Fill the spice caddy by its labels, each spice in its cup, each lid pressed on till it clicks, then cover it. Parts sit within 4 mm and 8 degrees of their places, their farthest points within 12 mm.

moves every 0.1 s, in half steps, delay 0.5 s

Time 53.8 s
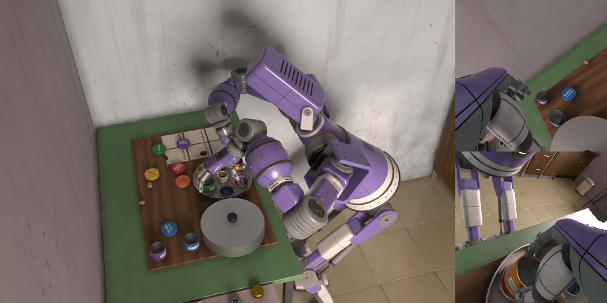C542 R498833609493599507571510431045t515515624i524575625m506575625r490543556e507791688 L485774525500600500598500518096t515512623i521394624m504394625r487393622e545755469

R495504503490500490500
hold
hold
hold
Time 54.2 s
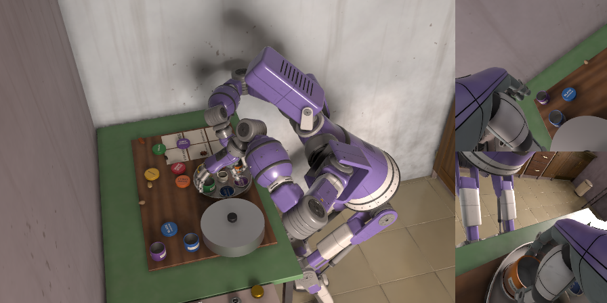C542 R498835609495600504572506430045t515514624i524574625m506575625r490543556e508792689 L485774525500600500598500518096t515512623i521394624m504394625r487393622e545755469

Lr500502500
Li501500500m501500500r500520501
Li502500500r501551487
Li502500500m502500500r502561457
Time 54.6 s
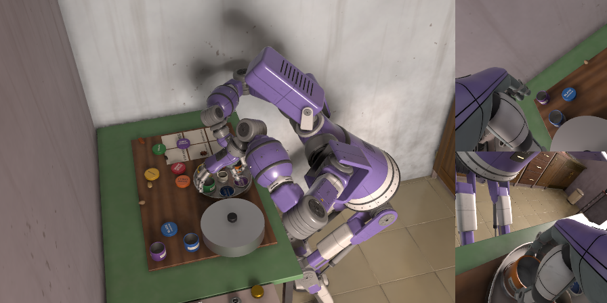C542 R498835609500600500572500430045t515514624i524574625m506575625r490543556e509792689 L485774525500600500598500518096t515512623i521394624m504394625r487393622e545755469

Lr502540448
Lr502513464
hold
Lr500500494
Rt502516498i498493499m500493498 L498502498t500497501i500506501m500503500
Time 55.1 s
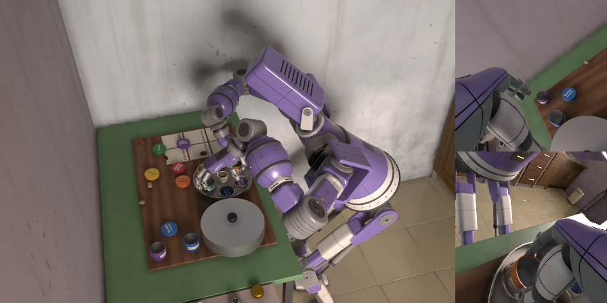C542 R498835609500600500572500430045t515514624i524574625m506575625r490543556e509792689 L485774525500600500598500518096t515512623i523395624m505394625r488447605e545755469

R500502500t501505500i499498500m500498500 L491514496500506500500t500492501i500508501m500508500
Rt500499500i500501500m500501500 L480530492500514500500t500490501i501507501m500505500
Rt499499500m500501500 L467552489500522500500t500495500i501504500m500505500
R500498500t499499500i500502500m500502500 L456570487500528500500t500497501i500502500m500502500
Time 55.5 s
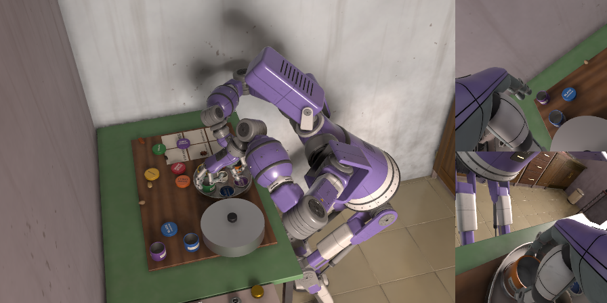C542 R498835609500600500572500430045t515514624i524574625m506575625r490543556e509792689 L485774525500600500598500518096t515512623i523395624m506394625r490460567e545755469

R500484500t500498500i500502500m500502500 L449584485500530500500t500486502i499508501m500509500r500500498
R498468502t500495500i500507500m500507500r500499502 L447592483500532500500t500499500i499500500m500501500r500500501e507546486
R490450508t500491500i500512500m500511500r500499505 L449596483500532502500t500493500i500503500m500503500r500500499
R477440517500498500500t500488500i500515500m500514500r500497506 L451598484500532502500t500506499i501497499m500498500r500500501
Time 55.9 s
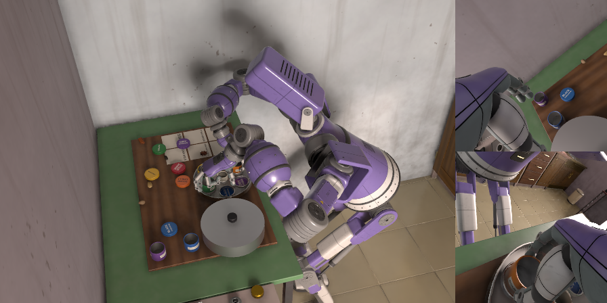C542 R498835609500600500572500430049t516512625i524576626m506576626r490543556e509792689 L481780524500600500600500509086t515503624i524403626m506400625r490460566e545760468

R458446532500494500500t500493500r500498506 L453602484502530500500t500505499
R441458546500490500500r500499505 L456600485500528500500i500497500m500499500
R430474554502490500500 L461590488500524502500
R425484558502490500500r500500502e487490489 L467576491500520502500e490526502
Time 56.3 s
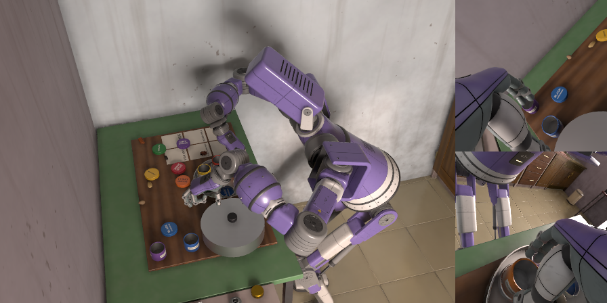C542 R497829610500600500572500430061t515507625i524583626m506583626r490542558e508790690 L470799520500600499599500486076t515497625i523407626m506405625r490460566e546770465

R424494556502488500500e484490485 L478554493500514500500e490514502
R424498556500488500500r500500501 L487536495500510500500
R432502552500490502500 L493518497
R442502544502492502500
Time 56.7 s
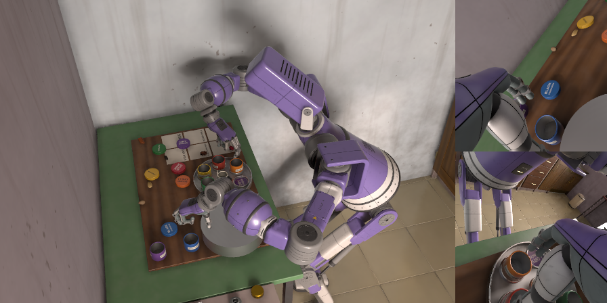C542 R486820619500600499576500435078t515500625i524594626m506593626r490540565e507788689 L461820517500600500594500466082t515502624i524404626m506404625r490460566e544779465

R460502531502494502500 L500500500
R472502521502496502500
R486502511
hold
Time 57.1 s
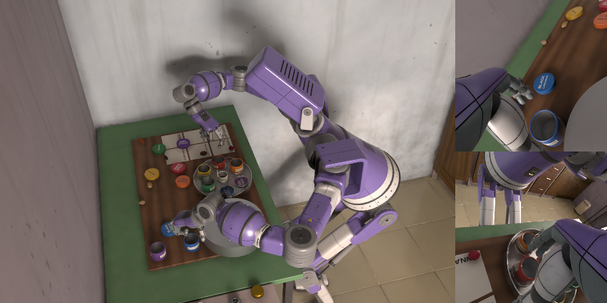C542 R470819631500600499581499441078t515500625i524594626m506593626r490540566e504786686 L457828516500600500591500458083t515502624i524404626m506404625r490460566e542782466

hold
hold
L500514502t500494500i500505500m500506500
L501530504t500488500i500510500m500511500
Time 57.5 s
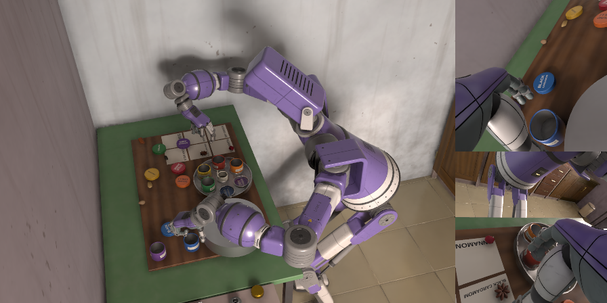C542 R464819636500600500582500443078t515500625i524594626m506593626r490540566e501786683 L457828516500600500591500459083t515502624i524404626m506404625r490460566e542782466

L501538506t500488500i500511500m500512500
L501534504t500488500i500511500m500512500
L501524504t500489500i500511500m500512500
L500512502t500490500i500511500m500512500
Lt500501500i500505500m501500500
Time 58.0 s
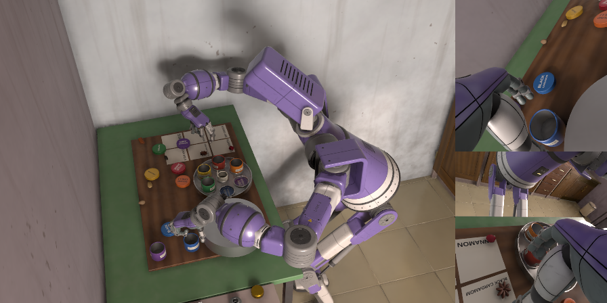C542 R464819636500600500582500443078t515500625i524594626m506593626r490540566e501786683 L457830516500600500591500459076t515499624i523408626m506408625r490460566e542783466

L502504500t501497499i500501499m500501499
L502504500500500500500t501489498i500504499m500505498r500499498
Lt502481497i499507499m500509498r500500497
Li499509499m500509498r500500497
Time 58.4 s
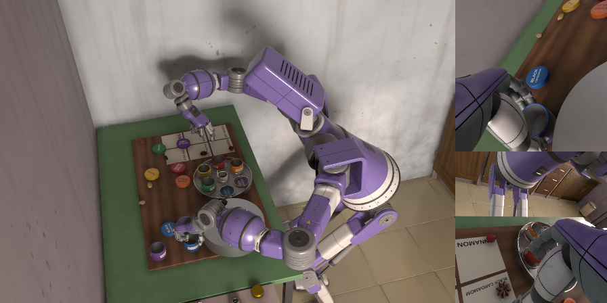C542 R464819636500600500582500443078t515500625i524594626m506593626r490540566e501786683 L458836517500600500591500459048t515485625i524422626m506423626r490460566e542785466

Lt501481497i499511499m500511498r500500497
L500498500r500500497
L500488500r500500497
L500472500r500499497
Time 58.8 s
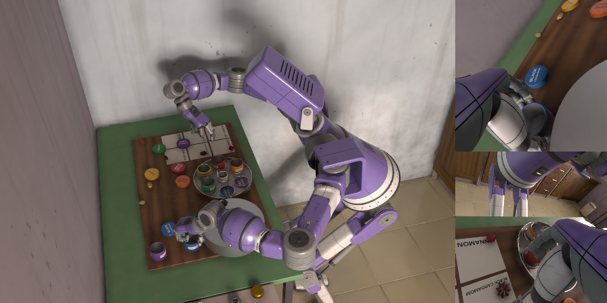C542 R464819636500600500582500443078t515500625i524594626m506593626r490540566e501786683 L458837517500600500591500459046t515484624i524423625m506424625r490459564e542785466

L500450498
L500434500i499509498r500499497
L505418511500502500500e498462500
L512416526500506498500e493464504
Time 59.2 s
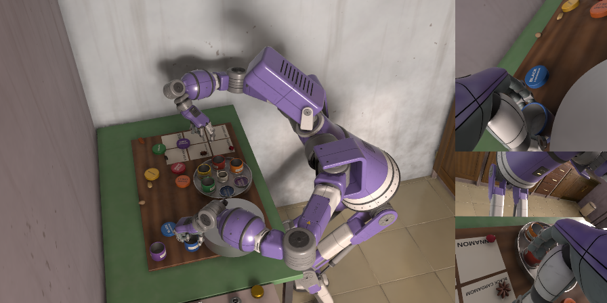C542 R464819636500600500582500443078t515500625i524594626m506593626r490540566e501786683 L458836517500600500591500459045t515484624i524424626m506424625r490460561e542785466

L524440554500514498500t502480497r500499499e484472510
L536474578497520497500
L543490593497522497500
L546498594499522494500
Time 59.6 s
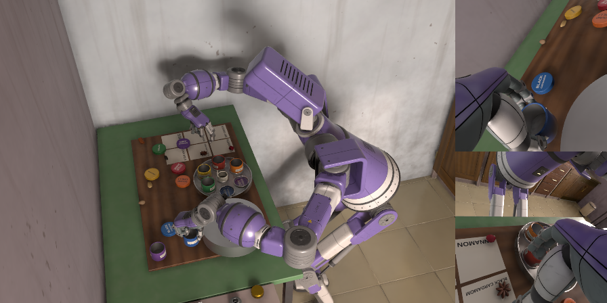C542 R464819636500600500582500443078t515500625i524594626m506593626r490540566e501786683 L458825517500600500591500459045t515484624i524424626m507425626r490458557e542780466

L546500594499522494500
L544502595497524497500
L544504595497524497500e456488532
L546504594497522497500
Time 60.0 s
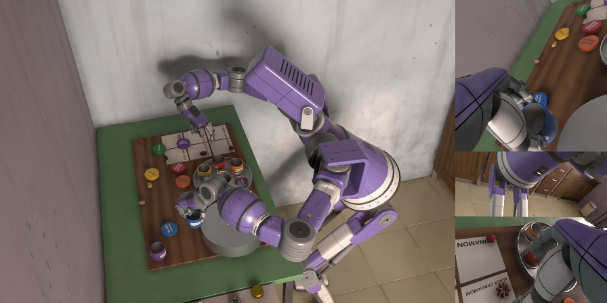C542 R464819636500600500582500443078t515500625i524594626m506593626r490540566e501786683 L464814530501600498586498449045t516484624i524424625m507425626r490457556e537776469

L545508592497522497500
L542512589497522497500
L538518580499520496500
L532520569500516498500
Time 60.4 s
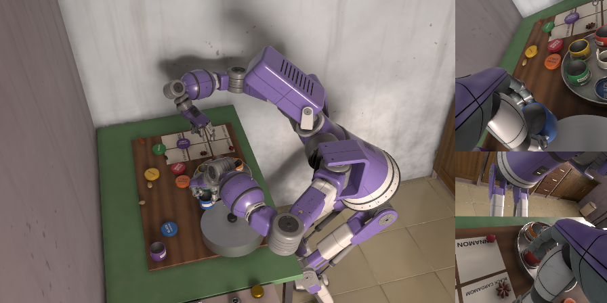C542 R464819636500600500582500443078t515500625i524594626m506593626r490540566e501786683 L474814550504600496576495435045t516484624i524424625m507425626r490457556e529774475

L523518550500512498500e474500530
L515516531500508498500
L507508513
L503504503
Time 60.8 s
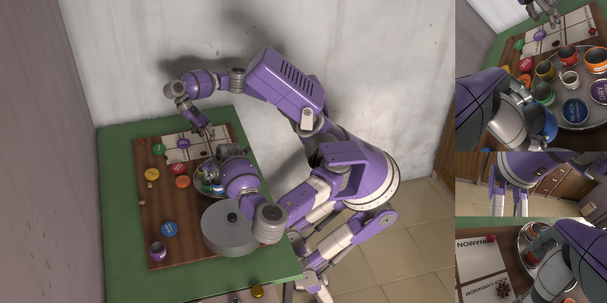C542 R464819636500600500582500443078t515500625i524594626m506593626r490540566e501786683 L484817572506600492563491423045t516484624i524424625m507425626r490457556e518774485

hold
hold
L498522498
L498544498
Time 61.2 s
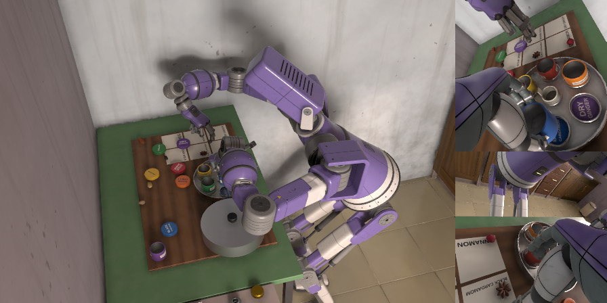C542 R464819636500600500582500443078t515500625i524594626m506593626r490540566e501786683 L488820579506599492558489419045t516484624i524424625m507425626r490457556e514774490

L498556498
L500554500
L500542500
L500522500
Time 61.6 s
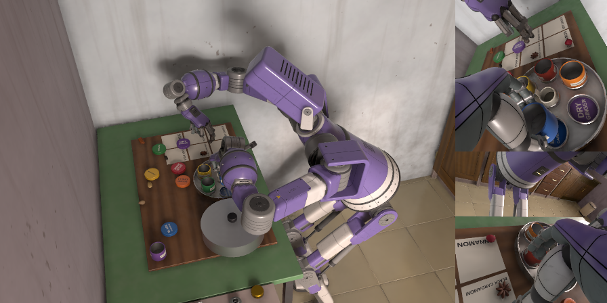C542 R464819636500600500582500443078t515500625i524594626m506593626r490540566e501786683 L487823579506599492558490419045t516484624i524424625m507425626r490457556e514775490

L498510502500500502500t500481497
L498508502503500503500
L502506498510500508500
L504506491515500511500
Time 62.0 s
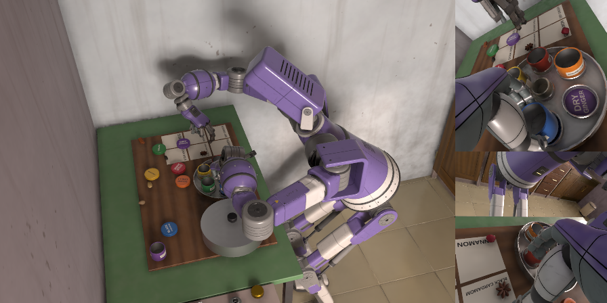C542 R464819636500600500582500443078t515500625i524594626m506593626r490540566e501786683 L487833579506599492558490419045t516484624i524424625m507425626r490457556e514782490

L505504493512500508500
hold
hold
hold
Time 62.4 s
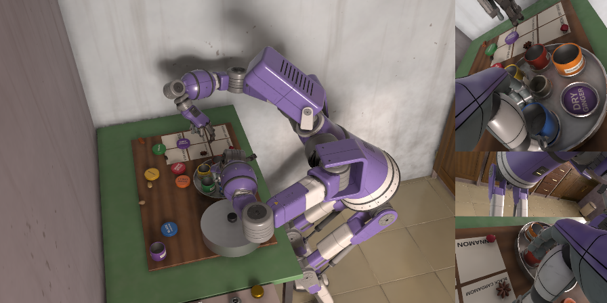C542 R464819636500600500582500443078t515500625i524594626m506593626r490540566e501786683 L487835579503600495558494419045t515485624i524424625m507425626r490457556e515784488

hold
Lt501490499i499504500m500505499
L500502500t500501500i500501500m500501500
Li500499500m500499500
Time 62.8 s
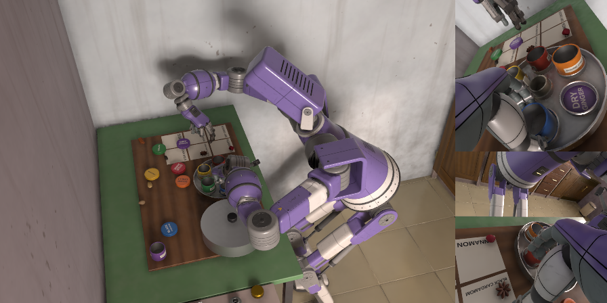C542 R464819636500600500582500443078t515500625i524594626m506593626r490540566e501786683 L488835579500600500558500419045t515485624i524424625m507425625r490457556e518786485

L500498500t500501500i500498500m500498500e500490498
L500482500t500501500i500498500m500498500
L500464498t500502500i500497500m500497500
L494448491500498500500t500507500i500492500m500491500r500501504
L483442479500492500500t500512500i500487500m500486500r500502506
L461456455500484500500t500513500i500486500m500485500r500502507
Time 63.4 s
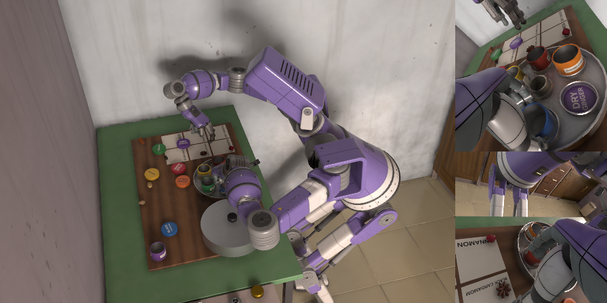C542 R464819636500600500582500443078t515500625i524594626m506593626r490540566e501786683 L488835579500600500558500419049t515487624i524422625m507423626r490457556e518785485

L444478433500476500500r500501505
L435492420500472500500r500500504
L435496420500472500500e529496473
L435498420500472500500e526494478
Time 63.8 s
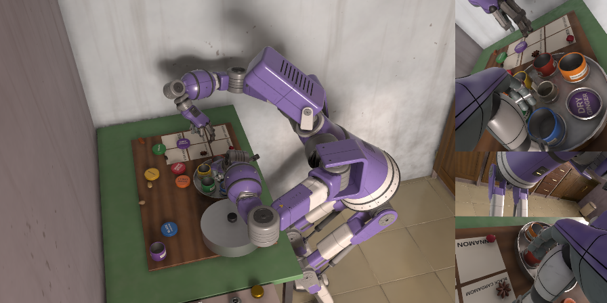C542 R464819636500600500582500443078t515500625i524594626m506593626r490540566e501786683 L486825576500600500560500420065t515494625i524414626m507414626r490459559e518780484

L435500418498472500500t500499500e521498483
L433502419498470500500e519500484
L433502419500470500500e510502492
L435500420500472502500e510502492
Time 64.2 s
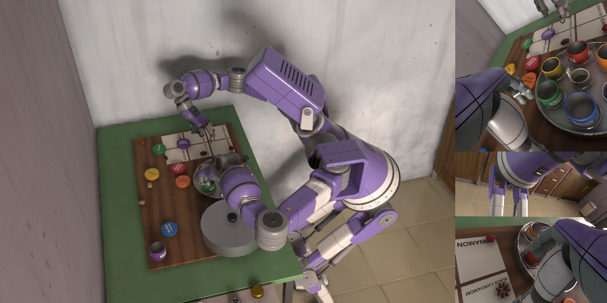C542 R464819636500600500582500443078t515500625i524594626m506593626r490540566e501786683 L473822561500600500574500433083t515503625i524405626m507404626r490459565e525779477

L435502420498472502500e503502497
L435506420498472500500e497502503
L433508419500472500500e493502506
L435510420500472502500
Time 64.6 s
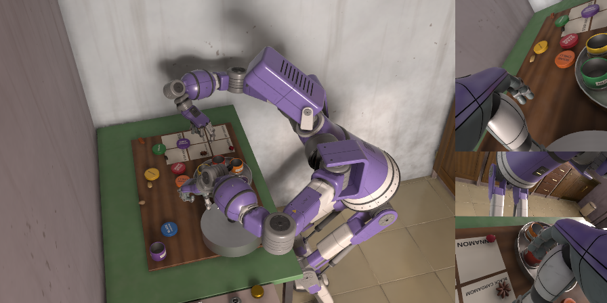C542 R464819636500600500582500443078t515500625i524594626m506593626r490540566e501786683 L459822544501600500587500451082t515502625i524405626m507404626r490459566e529778474

L436514422498472502500
L442516431498474500500
L452518443498478500500
L466516456498484502500
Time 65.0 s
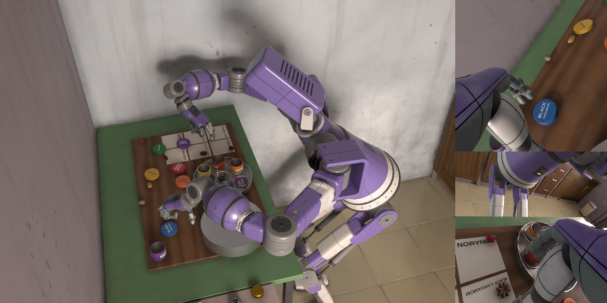C542 R464819636500600500582500443078t515500625i524594626m506593626r490540566e501786683 L445823526501600500595500469082t515502625i524405626m507404626r490459566e528779475

L477512472500490502500
L489506488
hold
L500500500498500500500
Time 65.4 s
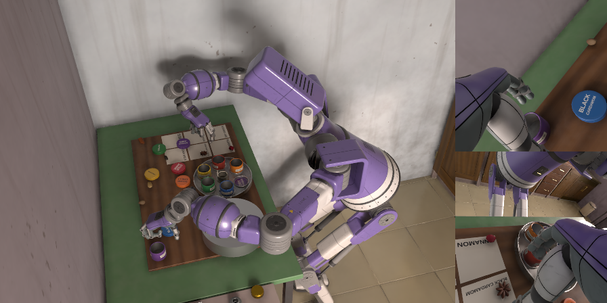C542 R464819636500600500582500443078t515500625i524594626m506593626r490540566e501786683 L432827510500600500599500489082t515502625i524405626m507404626r490459566e525781477

hold
L500502500t500498500i500502500m500502500
L501514504t500492500i500508500m500507500
L499528506t500489500i500511500m500511500
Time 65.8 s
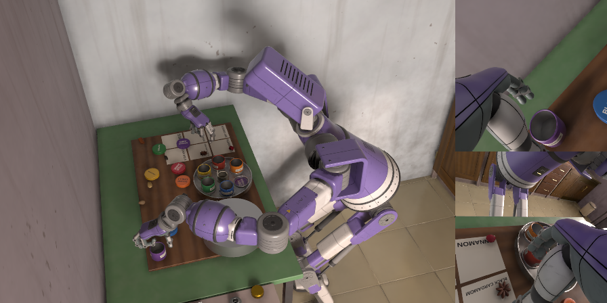C542 R464819636500600500582500443078t515500625i524594626m506593626r490540566e501786683 L430828508500600500600500492082t515502625i524405626m507404626r490459566e524782478

L499536506t500489500i500511500m500511500
L499536504t500490500i500511500m500512500e497510503
L500524502t500490500i500512500m500512500e500502500
L500512500t500491500i500510500m500511500
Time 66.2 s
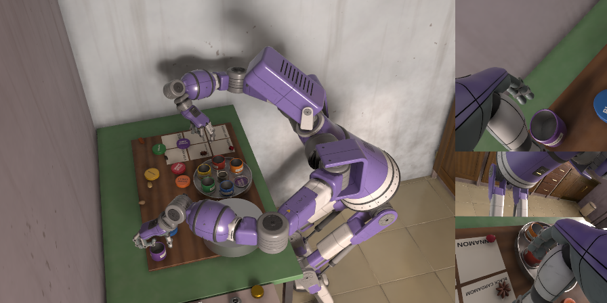C542 R464819636500600500582500443078t515500625i524594626m506593626r490540566e501786683 L430830508500600500600500492072t515497625i524410626m507409626r490459566e524782478

L500504500t500503500i499500500m500503500
Lt500494499i499503499m500503498
Lt501486498i499506499m499505498r500500497
Lt501480496i499509498m499508497
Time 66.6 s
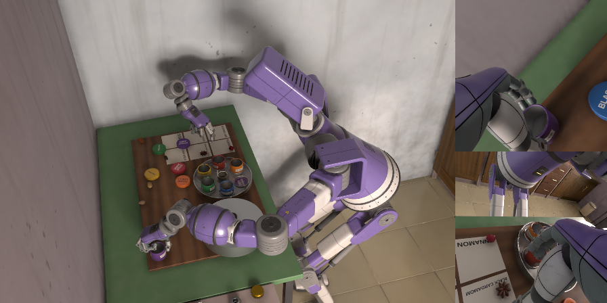C542 R464819636500600500582500443078t515500625i524594626m506593626r490540566e501786683 L430836509500600500600500492048t515486625i524423626m507422626r490459566e523784479

Lt502481497r500500497
Lt501480497i499512498m500510498r500500497
L500500500t501481497
L502488502r500500497
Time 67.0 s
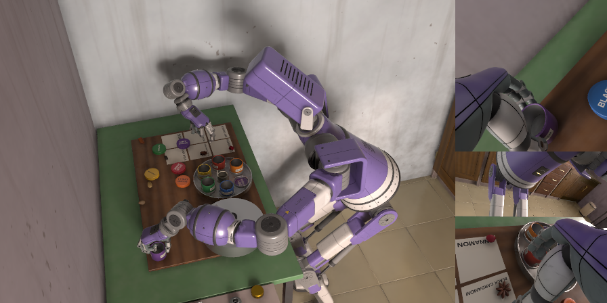C542 R464819636500600500582500443078t515500625i524594626m506593626r490540566e501786683 L429836509500600500600500492046t515486624i524424625m506424625r490459565e523784479

L506474507
L517456521r500499497
L531446536500498498500
L544446552
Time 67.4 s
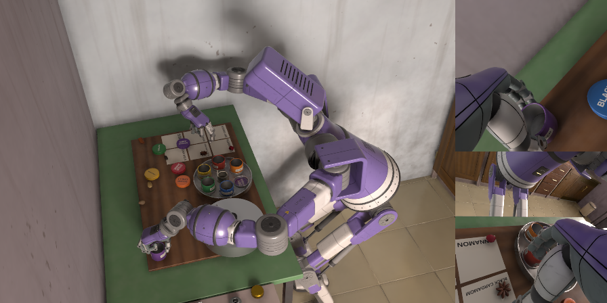C542 R464819636500600500582500443078t515500625i524594626m506593626r490540566e501786683 L430836509500600500600500492045t515485624i524424625m506425625r490459561e524784479

L556450567500498498500i499511498r500499498
L566460575501498496500e509472494
L569466579501498496500
L569474581499498496500
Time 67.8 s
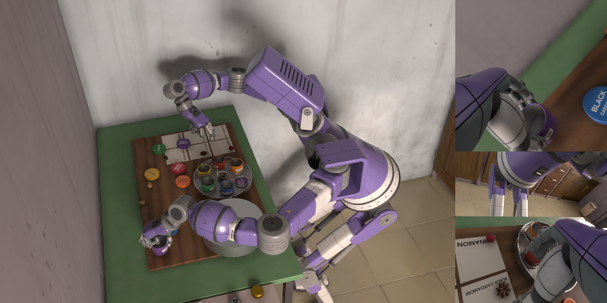C542 R464819636500600500582500443078t515500625i524594626m506593626r490540566e501786683 L433829513500600500600500493045t515485624i524425625m506425625r490458557e525781478

L570484583499498496500
L570488583501498496500
L570492585501498494500e477478524
L570494583
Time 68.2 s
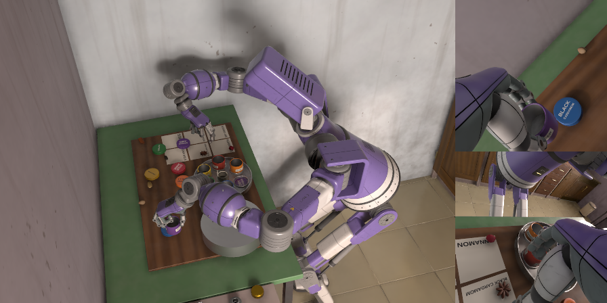C542 R464819636500600500582500443078t515500625i524594626m506593626r490540566e501786683 L448819530502600500600498495045t515485624i524425625m506425625r490457556e527776476

L570498583499498496500
L572502582501496496500
L572504582
L569506581499498496500e456486559
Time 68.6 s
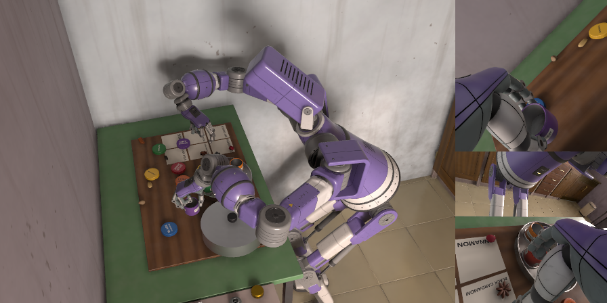C542 R464819636500600500582500443078t515500625i524594626m506593626r490540566e501786683 L462817546504600500600496496045t515485624i524425625m506425625r490457556e523772480

L570508583499498494500e453486572
L570512583e456490577
L570514583501498496500e456496586
L563516572e465498584
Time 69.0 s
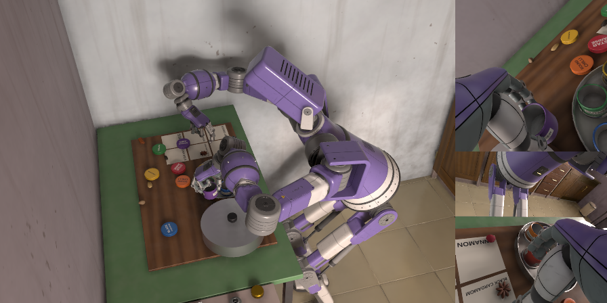C542 R464819636500600500582500443078t515500625i524594626m506593626r490540566e501786683 L477817563506600500600494498045t515485624i524425625m506425625r490457556e515770489

L550516560502498498500e473500574
L536516543500498498500
L525514529
L511508512
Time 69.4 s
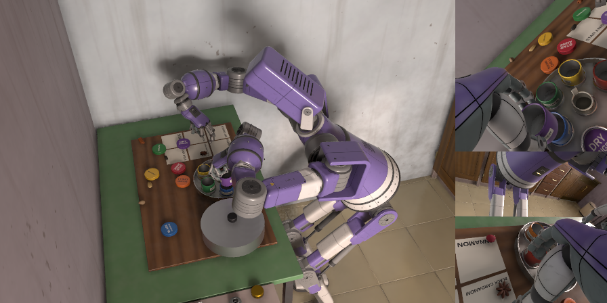C542 R464819636500600500582500443078t515500625i524594626m506593626r490540566e501786683 L492819581509600499600491500045t515485624i524425625m506425625r490457556e506768506

L503502503
hold
hold
L500518500502500500500
